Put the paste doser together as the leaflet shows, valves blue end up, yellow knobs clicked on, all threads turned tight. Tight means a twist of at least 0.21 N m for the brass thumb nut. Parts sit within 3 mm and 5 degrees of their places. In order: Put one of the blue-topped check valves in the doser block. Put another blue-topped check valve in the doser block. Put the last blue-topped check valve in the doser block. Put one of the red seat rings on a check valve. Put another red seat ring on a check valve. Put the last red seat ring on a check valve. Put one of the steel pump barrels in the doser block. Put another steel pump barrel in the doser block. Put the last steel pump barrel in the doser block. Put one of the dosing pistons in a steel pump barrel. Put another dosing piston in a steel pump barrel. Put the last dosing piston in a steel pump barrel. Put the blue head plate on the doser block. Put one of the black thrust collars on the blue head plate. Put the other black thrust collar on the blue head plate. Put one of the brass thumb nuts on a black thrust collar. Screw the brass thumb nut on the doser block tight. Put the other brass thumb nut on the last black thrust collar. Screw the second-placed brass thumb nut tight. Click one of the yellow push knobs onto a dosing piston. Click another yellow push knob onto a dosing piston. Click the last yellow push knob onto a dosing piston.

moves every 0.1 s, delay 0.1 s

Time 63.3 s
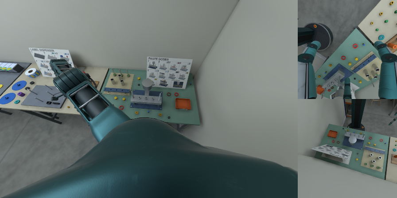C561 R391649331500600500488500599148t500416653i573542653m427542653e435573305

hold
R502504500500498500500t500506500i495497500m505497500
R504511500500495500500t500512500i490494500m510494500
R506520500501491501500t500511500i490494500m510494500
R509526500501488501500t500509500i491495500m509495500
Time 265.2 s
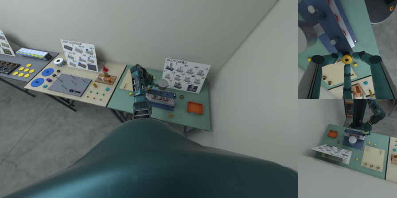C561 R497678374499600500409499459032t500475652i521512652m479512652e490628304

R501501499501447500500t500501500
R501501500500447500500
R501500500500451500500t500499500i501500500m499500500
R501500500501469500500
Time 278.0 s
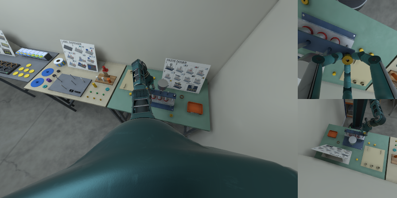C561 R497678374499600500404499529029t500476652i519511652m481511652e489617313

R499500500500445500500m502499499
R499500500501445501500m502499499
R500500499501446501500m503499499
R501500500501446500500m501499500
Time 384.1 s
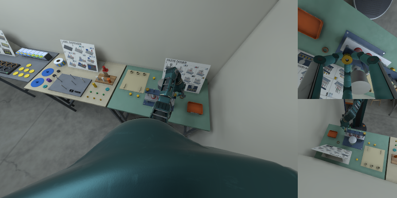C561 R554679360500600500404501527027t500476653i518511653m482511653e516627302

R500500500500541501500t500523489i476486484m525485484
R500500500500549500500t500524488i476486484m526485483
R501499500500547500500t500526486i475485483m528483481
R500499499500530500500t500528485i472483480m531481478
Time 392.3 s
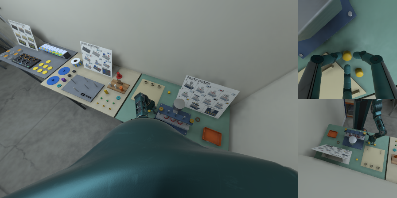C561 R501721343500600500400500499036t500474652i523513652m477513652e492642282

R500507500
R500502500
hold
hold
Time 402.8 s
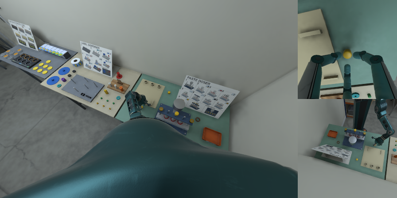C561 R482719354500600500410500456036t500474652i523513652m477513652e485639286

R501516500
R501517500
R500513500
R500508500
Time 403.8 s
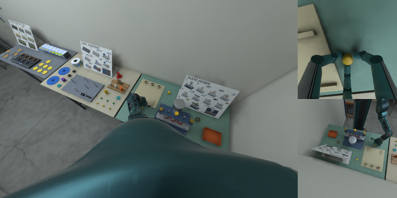C561 R482726354500600500410500456036t500474652i523513652m477513652e483637291

Rt500505500i496498500m504497500
Rt500505500i496498500m504497500
Rt500505500i496498500m504497500
Rt500504498i495497497m506497497
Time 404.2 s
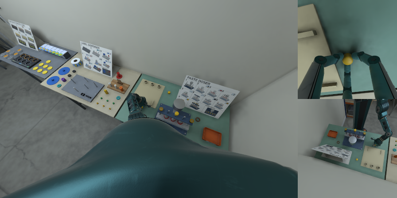C561 R482726354500600500410500456025t500480653i519511653m482511653e483637291

Rt500514493i482490490m518490490
Rt500523487i472484481m528484480
R500496500t500525485i469482478m531482477
R500490500
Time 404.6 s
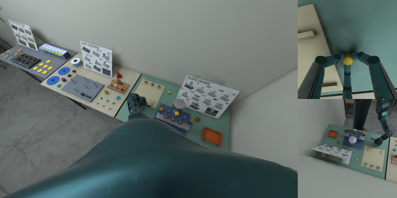C561 R482726354500600500410500456021t500483652i517510652m483510652e483637291

R503481499t500523486
R509472498499499500500
R516465495
R522459493500500500500
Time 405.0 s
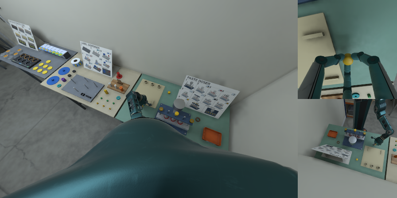C561 R484718353500600500410500456021t500483651i517510652m483510652e486640285

R526457491
R528457489
R529458487
R530459486499501500500
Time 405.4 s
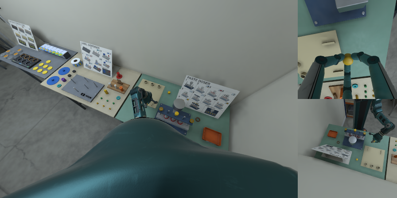C561 R496697348500600500410500456021t500483651i517510652m483510652e491644276

R531460485
R532462483
R533464481
R533466479
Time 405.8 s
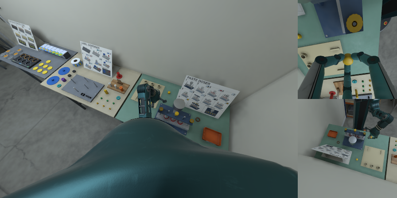C561 R510680341499600500410500457021t500483651i517510652m483510652e496646272

R535469477
R537473475
R536478474
R534486475
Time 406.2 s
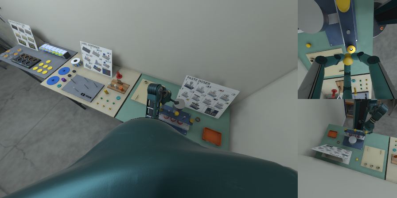C561 R525667330499600500410499457021t500483651i517510652m483510652e500647270

R529493479t500522488i469483478m531483478
R521498484i469483478m531484478
R512501491500500499500i469483478m531484478
Rt500522487i469483478m531484478
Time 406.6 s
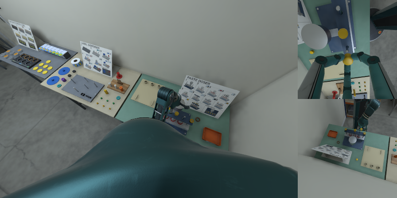C561 R535664322499600500410499457021t500483651i517510652m483510652e503648266

Ri469483478m531484478
Ri469484478m531484478
R500500500i469484478m531484478
Ri469484478m531484478
Ri469484478m532484478
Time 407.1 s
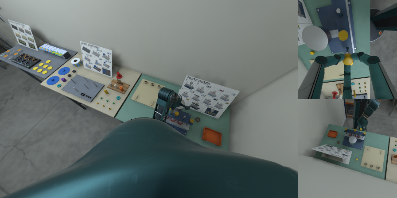C561 R537664321500600500410500457021t500483651i517510651m483510652e504648265

Ri469484478m532484478
Ri469484478m532484477
Ri469484478m532484478
Ri469484478m532484478
R501502500i469484478m532484478
R501506501i469484478m532484478
R501510501i468484478m532484478
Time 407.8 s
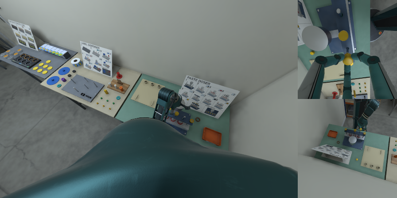C561 R537665321500600500410500457021t500483651i517510651m483510652e504648265

R501511501i468484478m532484478
R500510500i468484478m532484478
R500507500i468484477m532485477
R500505500i468484477m532485477
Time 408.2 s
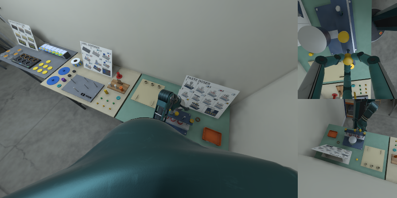C561 R537669322500600500410500457021t500483651i517510651m483510652e503648263

R500504500i468484478m532485478
R500503500i468484478m532485478
Ri468484478m532485478
Ri468484478m532485478
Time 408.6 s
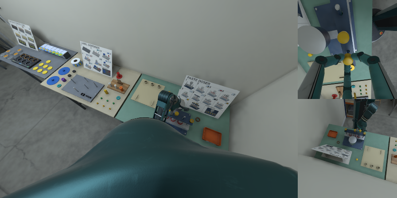C561 R537671322500600500410500457021t500483651i517510651m483510652e502649262

Ri468484478m532485478
Ri468484478m532485478
Ri468484477m532485477
Ri468484477m532485477
Ri468484478m532485478
Ri468485478m532485478
R500502500i468485478m532485478
R500506500i468485477m532485477
R500509500i468485477m532485477
R500509500i468485478m532485478
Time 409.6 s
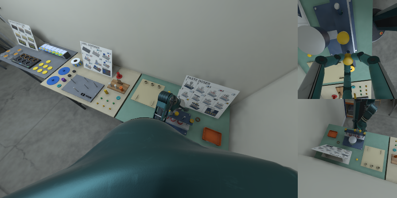C561 R537673322500600500410500457021t500483651i517510651m483510652e502649261

R499510499t500522488i468485478m532486478
R499513499i468485478m532486478
R500514500i468485478m532486478
Rt500523487i470483479m530483479
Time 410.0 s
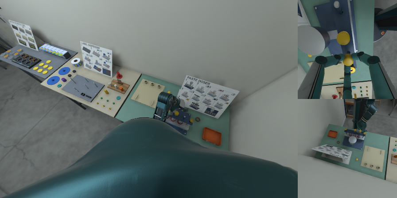C560 R538674323501600501410501457020t500483651i518510651m484509651e502649261

hold
hold
R499511499
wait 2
R499509499t500512495i483490492m516491492
R499506499t500501500i499500500m501500500
R499504499t500499500i501500500m499500500
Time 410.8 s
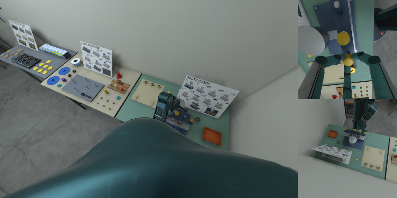C560 R538674323501600501410501457021t500483651i518510651m483510651e502649261

R499501500t500499500
R500494500t500498500i501500500m499500500
R500486500t500497500i501501500m499501500
R501476501500501500500t500497500i502501500m498501500
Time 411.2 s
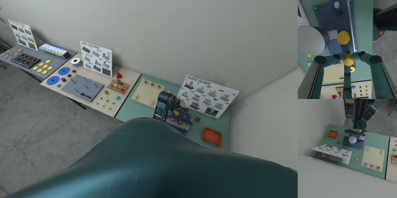C561 R537672322500600500410500457026t500481651i520512651m481511651e502649260

R504471505500502500500
R515480517500505500500t500496500m498501500
R525494530499508500500t500496501i501500501m498501501
R525512535499508500500t500496501m498501501
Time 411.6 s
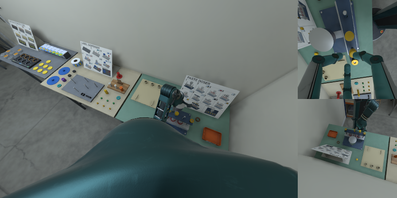C561 R542663327500600500408500462032t500477651i522513651m479512651e506646270

R519526533500506500500m498501501
R511528523501504500500i501500500
R505522513501504499500
R501513505
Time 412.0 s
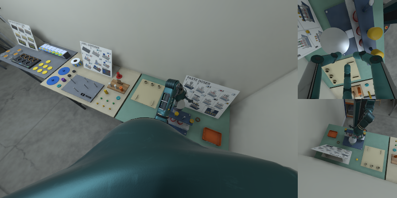C561 R549673339499600499405499470036t500474652i523513652m478513652e510643278

hold
hold
hold
hold
